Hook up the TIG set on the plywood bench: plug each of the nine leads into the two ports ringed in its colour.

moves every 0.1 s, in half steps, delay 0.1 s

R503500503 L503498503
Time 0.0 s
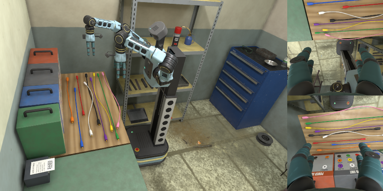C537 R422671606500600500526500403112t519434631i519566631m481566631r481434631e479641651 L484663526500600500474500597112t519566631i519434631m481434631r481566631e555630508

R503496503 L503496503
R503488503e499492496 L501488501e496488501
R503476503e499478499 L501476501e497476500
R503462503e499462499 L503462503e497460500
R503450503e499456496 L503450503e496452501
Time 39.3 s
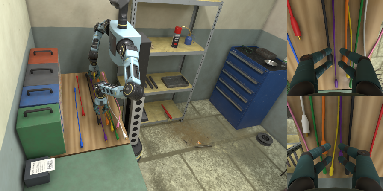C537 R419749636500600501405500469020t518481630i519517629m481517630r481483629e423663704 L453749525500600499596500528021t518520630i519483629m481483630r481517629e509665479

R373462520 L381462551500492500500
R376462520 L384464551500492500500
R388468517501498501500 L394468547
R403474516 L406474543500496503500
R429482512 L431482531500496503500
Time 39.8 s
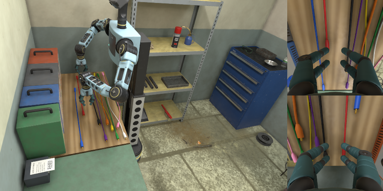C537 R391741640500600501406501467028t518477631i519522631m481522631r481478631e418656704 L426741536501600499594499533029t518523631i519478631m481478631r481522631e488680488

R452488507499498501500 L454488521
R476494503 L480494511
hold
hold
L503500497500500500500
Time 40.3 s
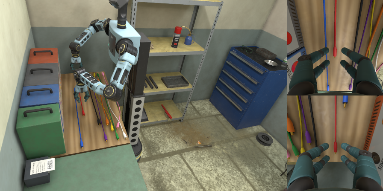C537 R382739641500600500406500466028t518477631i519522631m481522631r481478631e417656703 L418739540500600499594500535029t518523631i519478631m481478631r481522631e479683494

L501500499
hold
hold
hold
R504498499
Re496498498
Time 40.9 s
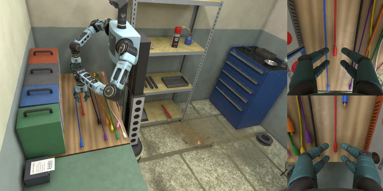C537 R382739641500600501406500466028t518477631i519522631m481522631r481478631e417656703 L418739540500600499594500535029t518523631i519478631m481478631r481522631e479684494

hold
hold
hold
hold
R503508500 L503510497
R501522501 L503522497
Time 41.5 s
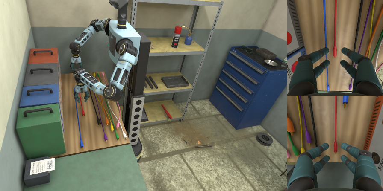C537 R382739641500600501406500466028t518477631i519522631m481522631r481478631e416655703 L418739540500600499594500535029t518523631i519478631m481478631r481522631e479684494

R500546503 L503546497
R500568503 L503568497
R498584504 L503584494
R498586504501500501500 L503588494
R500574503 L503576497
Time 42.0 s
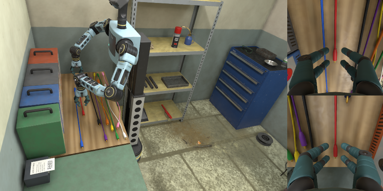C537 R382750642500600501406500466028t518477631i519522631m481522631r481478631e416661700 L418750539501600499594500535029t518523631i519478631m481478631r481522631e480686496

R503556500 L503556497
R503538500 L503538500
R503526500 L504526499e497500503
R501514499 L503516500
hold
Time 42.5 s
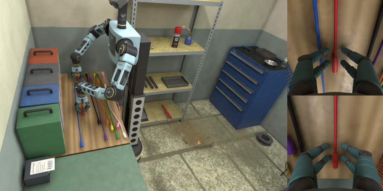C537 R382763642500600501406500466028t518477631i519522631m481522631r481478631e416667696 L418763539501600499594500535029t518523631i519478631m481478631r481522631e480689499

hold
hold
Rt500504500i500495500m500495500r500505500 Lt500495500i500504500m500504500r500495500
hold
Rt500504500i500495500m500495500r500505500 Lt500495500i500504500m500504500r500495500
Rt500504500i500495500m500495500r500505500 Lt500495500i500504500m500504500r500495500
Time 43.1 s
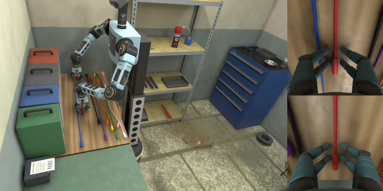C537 R382764642500600501406500466023t518480631i519519631m481519631r481481631e416668696 L418764539500600499594500535024t518520631i519480631m481480631r481519631e480688499

Rt500504500i500495500m500495500r500505500 Lt500495500i500504500m500504500r500495500
Rt500504500i500495500m500495500r500505500 Lt500495500i500504500m500504500r500495500
Rt500504500i500495500m500497500r500502500 Lt500495500i500504500m500504500r500498500
Rt500504500m500500499r500500499 Lt500495500i500504500m500499500r500501500
Rt500502500i500499500m500498499r500502499 Li500504501
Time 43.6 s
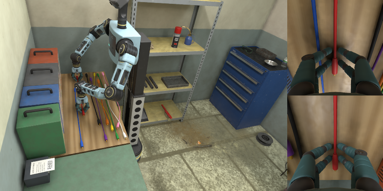C537 R382764642500600501406500466010t518486631i519512631m481515632r481485632e416668696 L418764539500600499594500535012t518514631i519485631m481484631r481515631e480688499

Rt500506497i500489495m500486495r500514495 Lt500496498i500506498m500508497r500491497
Rt500515492i500475486m500471486r500528486 Lt500485493i500521489m500525489r500475488
Rt500522487i500466476m500462476r500538476 Lt500476486i500534477m500538477r500462476
R503494500t500523487i500466476m500462475r500538475 L503496500t500474483i500537472m500540472r500460471
R503486500i500465475m500462474r500538474 L503486500m500540471r500460470
